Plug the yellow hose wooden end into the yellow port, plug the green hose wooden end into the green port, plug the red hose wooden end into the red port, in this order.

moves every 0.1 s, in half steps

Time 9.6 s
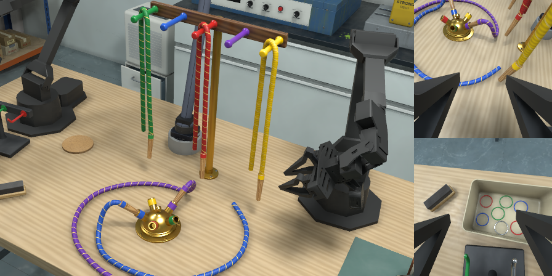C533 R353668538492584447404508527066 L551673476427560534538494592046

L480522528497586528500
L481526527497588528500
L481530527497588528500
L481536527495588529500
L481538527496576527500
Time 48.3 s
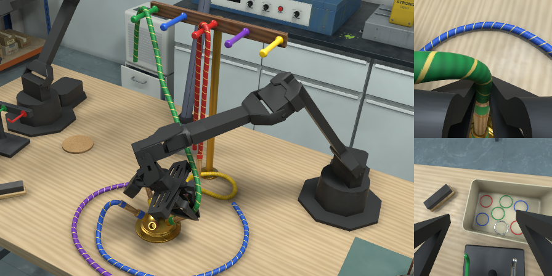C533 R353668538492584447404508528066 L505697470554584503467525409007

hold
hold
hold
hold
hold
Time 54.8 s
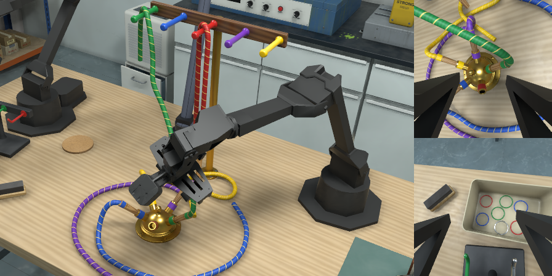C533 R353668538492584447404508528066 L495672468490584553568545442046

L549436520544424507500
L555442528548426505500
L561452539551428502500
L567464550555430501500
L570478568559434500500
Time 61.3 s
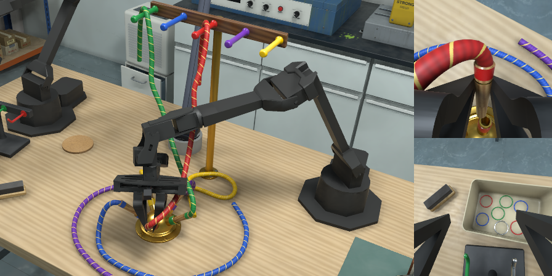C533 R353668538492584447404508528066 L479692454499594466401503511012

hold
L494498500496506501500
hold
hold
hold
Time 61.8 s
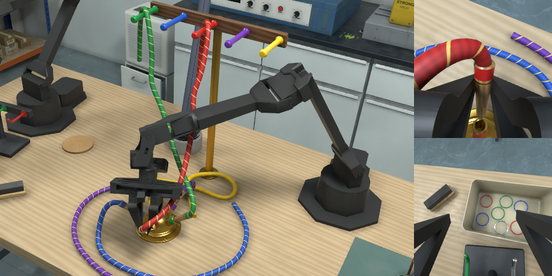C533 R353668538492584447404508528066 L477695455498593464401504516012

hold
hold
hold
hold
hold
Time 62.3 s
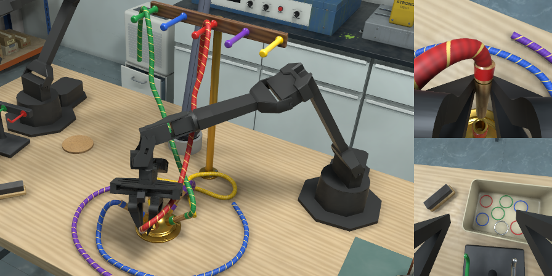C533 R353668538492584447404508528066 L477695455498593464401504516012

hold
hold
hold
hold
hold
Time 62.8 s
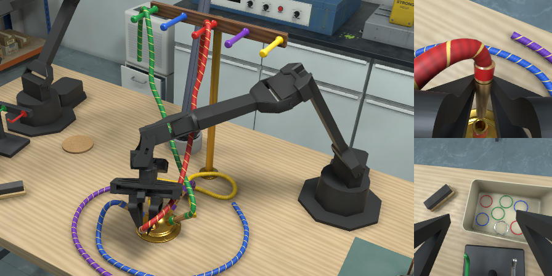C533 R353668538492584447404508528066 L477695455498593464401504516012

hold
hold
hold
hold
hold
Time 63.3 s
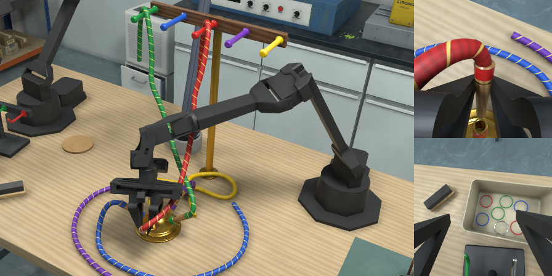C533 R353668538492584447404508528066 L477695455498593464401504516012

L496476508496502506500
L497470516494502506500
L496470520494502508500
L492466520
L492464513
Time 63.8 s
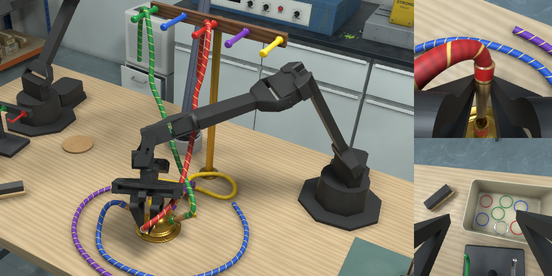C533 R353668538492584447404508528066 L478697457498593463402505517012

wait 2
L494460500
hold
L495462504
L495466510
L494470515495500510500
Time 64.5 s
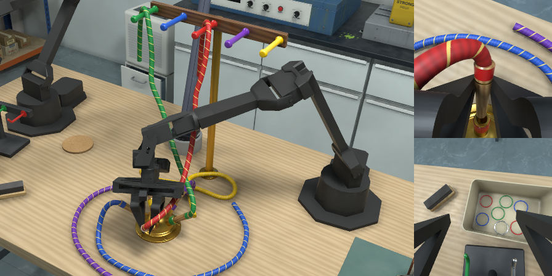C533 R353668538492584447404508528066 L478698458498593463402505517012

L493472517
L494476521
L495484525498502507500
L496508546502504499500
L495532569507508496500
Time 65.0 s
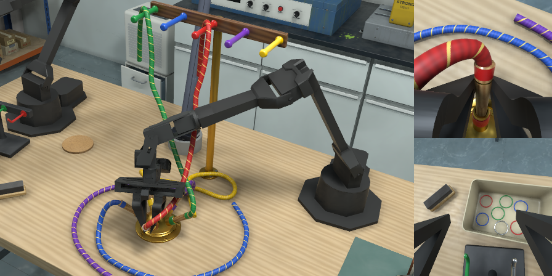C533 R353668538492584447404508528066 L478700461498592462401505516012

L494536586508512493500
L494532597511514494500
L494520590
L494516592
L494514592
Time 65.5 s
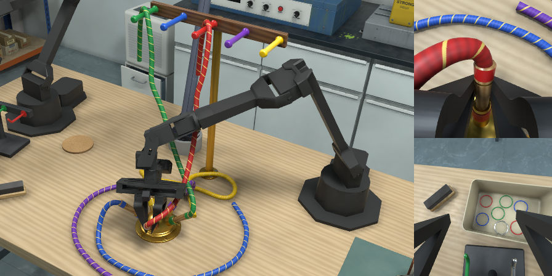C533 R353668538492584447404508528066 L479702464498593463402505517010

L494508590
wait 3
L491490543502508499500
L487476504497502503500
L488472495
L488472495497500505500
hold
hold
L493476498
hold
hold
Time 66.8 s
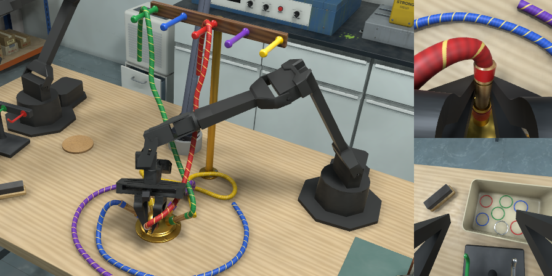C533 R353668538492584447404508528066 L479702464499593463401505516010

hold
L493476498497500505536
hold
hold
hold
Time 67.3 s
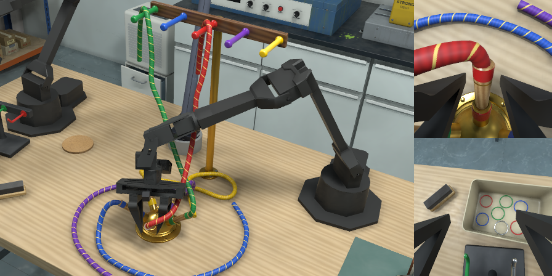C533 R353668538492584447404508528066 L479702464499593463401505516039

hold
hold
hold
L492452507498500507500
L491424518499500509500
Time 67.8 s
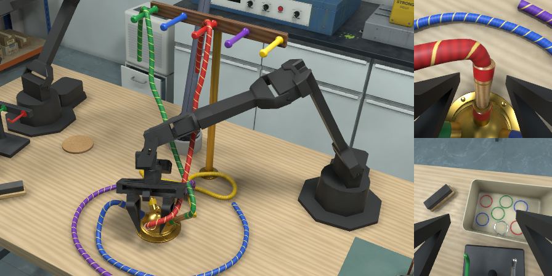C533 R353668538492584447404508528066 L479702464499593463402506516046

L490398528
L488380533498502513500
L483370533
L479366526
L477366512497502509500
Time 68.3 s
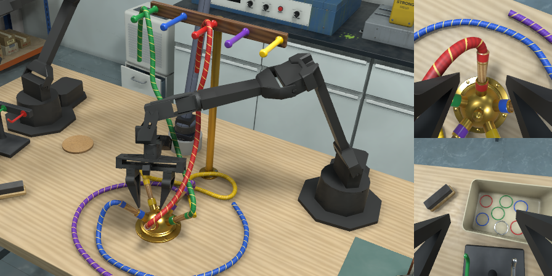C533 R353668538492584447404508528066 L478687469499593463402506516046

L474372498498500507500
L474378490
L472390486499498504500
L479420486
hold
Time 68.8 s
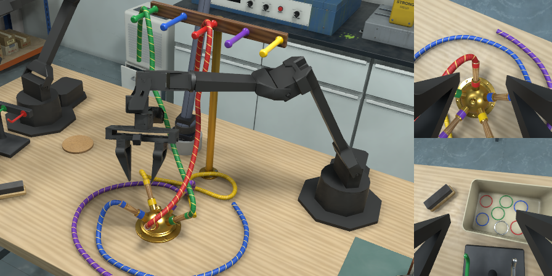C533 R353668538492584447404508528066 L474669468499593463401505516046

hold
L498476492
L498480494499500504500
hold
hold
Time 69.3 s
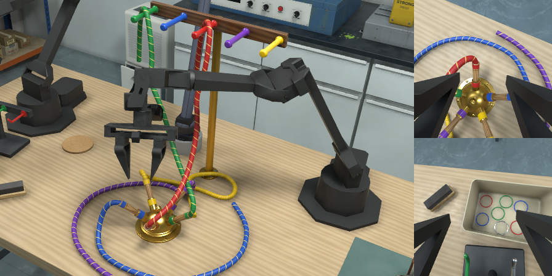C533 R353668538492584447404508528066 L474668468499593463401506516046

hold
hold
hold
hold
hold
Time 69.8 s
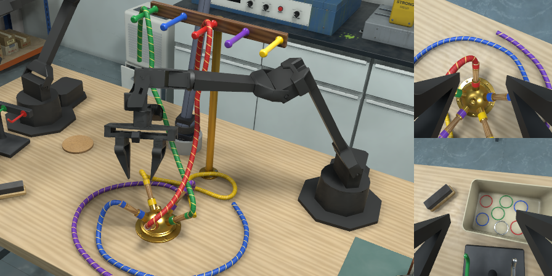C533 R353668538492584447404508528066 L474668468499593463401506516046

hold
hold
hold
hold
hold
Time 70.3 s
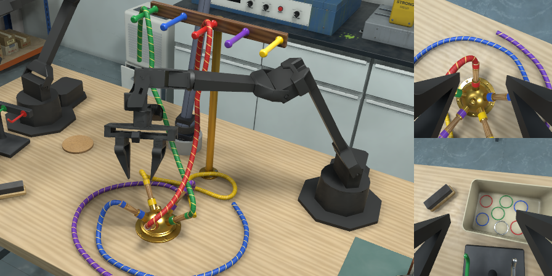C533 R353668538492584447404508528066 L474668468499593463401506516046

done
